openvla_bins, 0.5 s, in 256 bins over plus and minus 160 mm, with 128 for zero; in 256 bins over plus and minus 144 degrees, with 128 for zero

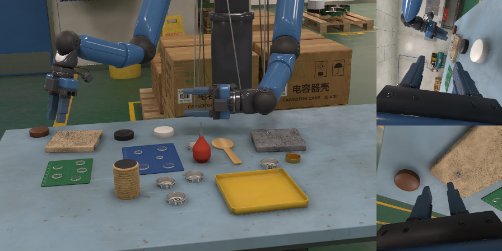R -396 -25 1628, -18 98 11, 80 21 -56, 32. L -1 -69 1595, -100 1 7, 3 94 33, 55. Base. Camera 1372, -3 -94 -33

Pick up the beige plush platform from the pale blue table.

152 127 113 123 131 132 86 128 128 128 128 128 128 150 128 128 128
